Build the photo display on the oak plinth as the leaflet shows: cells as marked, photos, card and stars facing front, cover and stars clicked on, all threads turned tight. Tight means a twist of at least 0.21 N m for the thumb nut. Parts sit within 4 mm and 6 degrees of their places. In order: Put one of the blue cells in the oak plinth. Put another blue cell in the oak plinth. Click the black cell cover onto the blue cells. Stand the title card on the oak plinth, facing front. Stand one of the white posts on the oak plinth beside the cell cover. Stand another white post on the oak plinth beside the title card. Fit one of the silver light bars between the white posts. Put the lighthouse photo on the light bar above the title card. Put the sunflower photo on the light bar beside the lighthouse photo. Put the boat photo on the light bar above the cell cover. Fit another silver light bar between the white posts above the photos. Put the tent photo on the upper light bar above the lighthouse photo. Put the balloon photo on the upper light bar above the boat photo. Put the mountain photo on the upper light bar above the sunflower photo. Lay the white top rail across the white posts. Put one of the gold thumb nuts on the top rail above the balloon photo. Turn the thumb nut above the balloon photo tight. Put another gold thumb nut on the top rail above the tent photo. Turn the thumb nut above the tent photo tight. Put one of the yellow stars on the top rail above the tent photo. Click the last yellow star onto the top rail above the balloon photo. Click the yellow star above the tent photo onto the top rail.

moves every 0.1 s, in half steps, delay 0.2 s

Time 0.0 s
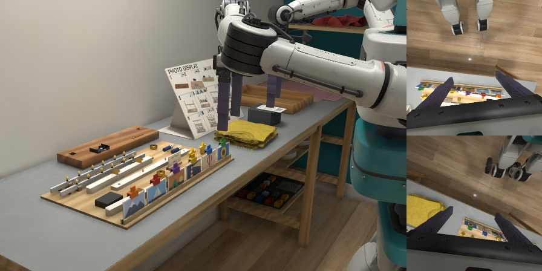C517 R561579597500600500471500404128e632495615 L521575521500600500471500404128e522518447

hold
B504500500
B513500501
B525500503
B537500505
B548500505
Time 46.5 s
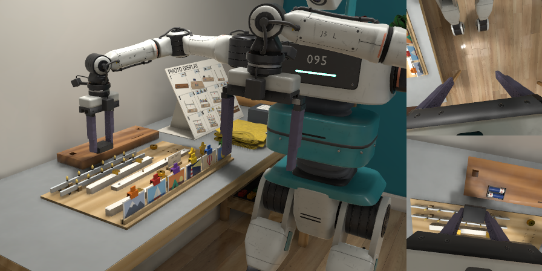C517 R423619593501600499553500585061e486540633 L530575457500600500585500447128e602519438

R482512563502502501500
R490512537
R496512517
hold
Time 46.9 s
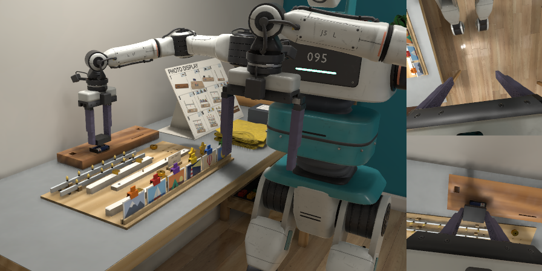C517 R419620608500600499554500584061e488540634 L531575457500600500585500447128e602518438

hold
hold
hold
R500504500
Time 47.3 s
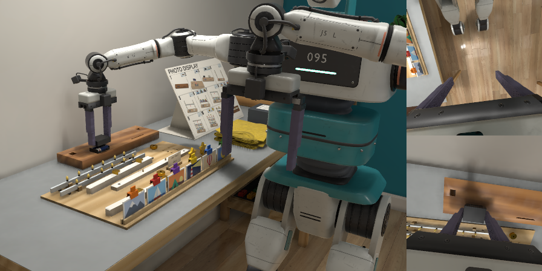C517 R419622610500600500555500584061e488540634 L530575457500600500585500447128e602518438

R498510499
R499516497
R499522497
R500522500
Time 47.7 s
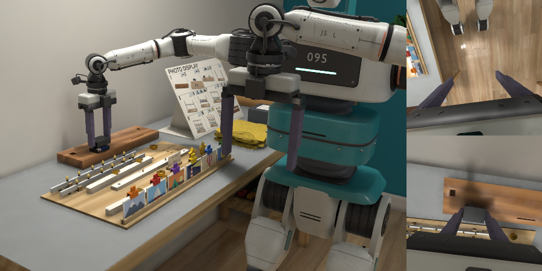C517 R419623610500600500554500584061e488540634 L530575457500600500585500447128e602518438

R500518500
R500512500
R500506500
hold
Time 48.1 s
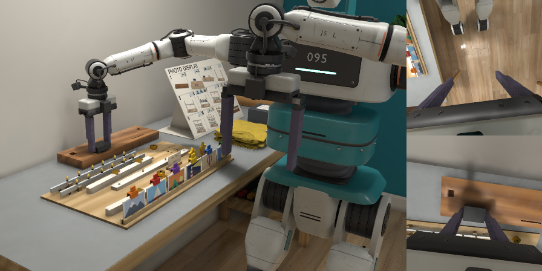C517 R419628609500600500555500584061e487540633 L530575457500600500585500447128e602518438

hold
R500506500
R500512500
R500516500
R500522500
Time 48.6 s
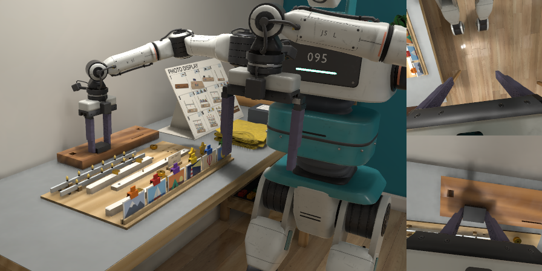C517 R419628609500600500555500584061e487540633 L531575457500600500585500447128e602518438

hold
R500518500
R500508500e503506502
R500496500e507506504
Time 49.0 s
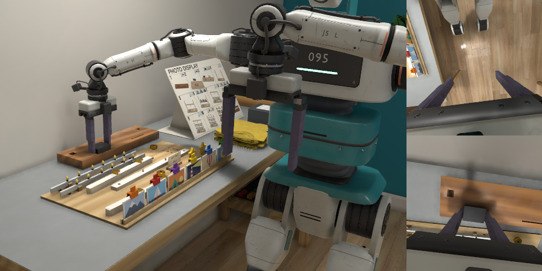C517 R419628609500600500555500584061e486540633 L531575457500600500585500447128e602518438

R500494500
hold
hold
hold
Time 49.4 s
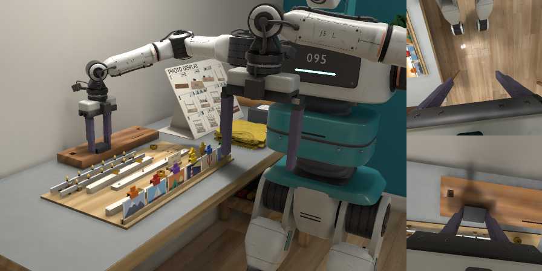C517 R419628609500600500555500584061e487541634 L530575457500600500585500447128e602519438

R500496500498500499512
R500500500
hold
hold
hold
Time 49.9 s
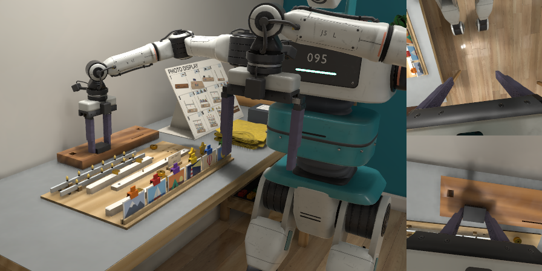C517 R419628609500600500555500584061e487541633 L531575457500600500585500447128e602518438

hold
hold
hold
R500490500
R503476499500498500460
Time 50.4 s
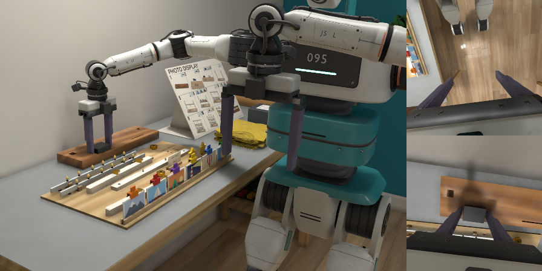C517 R419628609500600499555500584073e487541633 L530575457500600500585500447128e602518438

R514458497503490499460
R527448492504480498460
R554456484506462494500e527496518
R576470477508444491460
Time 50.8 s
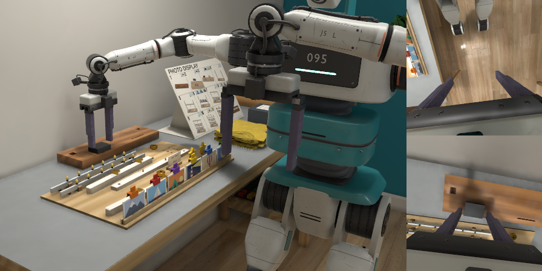C517 R422620608501600501548499588072e490539635 L530575457500600500585500447128e602518438

R588486473507436490470
R594498472506432487500e529488517
R597500471506432485500e524494511
R597502471507432483500e518492510
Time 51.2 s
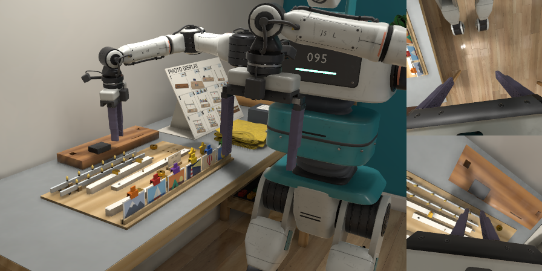C517 R437616604504600507510492599033e496537639 L531575457500600500585500447128e602518438

R597502471505432482500e512488503
R598502470503432481500e508488503
R597502471502432479500e503488499
R594502472503434478500e496490499
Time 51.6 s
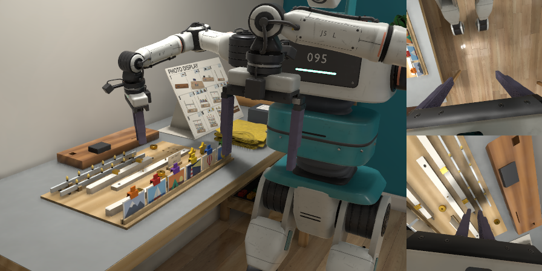C517 R458616597510598516458489590020e500535641 L531575457500600500585500447128e602518438

R584506475502442479500e487490494
R570512482501452481500e486496493
R546514490501470488500
R521512497499488494500
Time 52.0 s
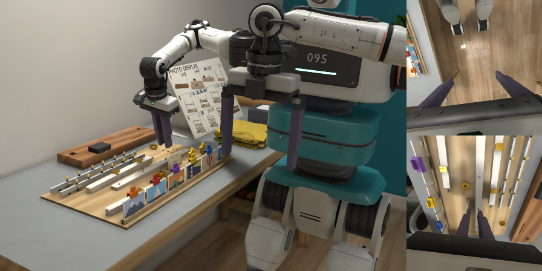C517 R478616591514596524420496560020e500533641 L530575457500600500585500447128e602518438

R507508500
hold
hold
hold
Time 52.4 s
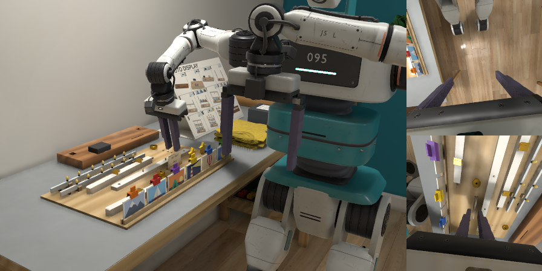C517 R482619591515596525415500552020e499532640 L530575457500600500585500447128e602518438

R500506500
R499514502
R501524506
R502532508
R504532508
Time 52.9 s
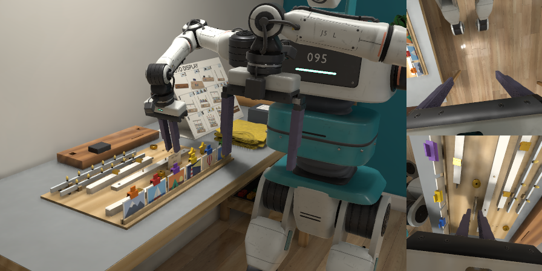C517 R482621591516596525415500553020e498532640 L530575457500600500585500447128e602518438

R504528508500498500500
R504520505
R501512503
hold
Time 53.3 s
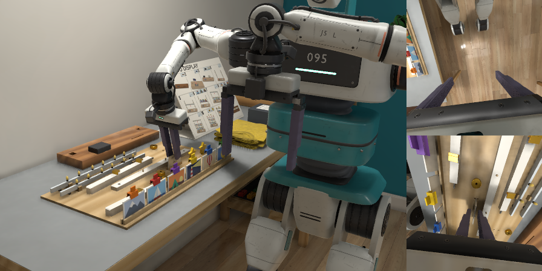C517 R483628593516595525415500552020e497532639 L530575457500600500585500447128e602518438

hold
R500498500500500500479
hold
R500500500
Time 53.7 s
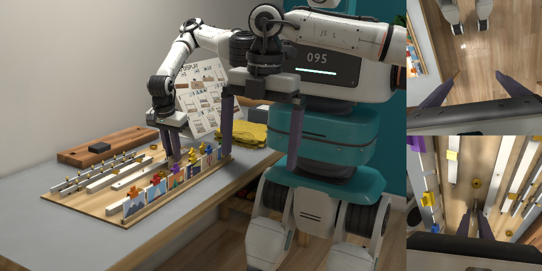C517 R483629593515596525415500552020e496532639 L530575457500600500585500447128e602518438

hold
hold
hold
R500494500
R500486500e512504508
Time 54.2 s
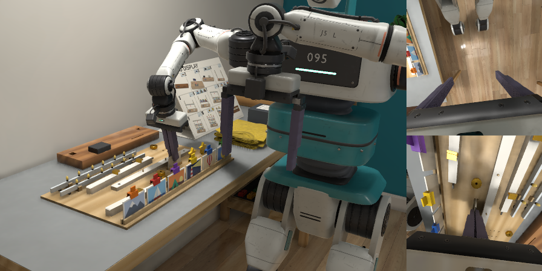C517 R483628593516595525415500552002e496532639 L530575457500600500585500447128e602518438

R501474503
R497464505
R487462520
R476466539
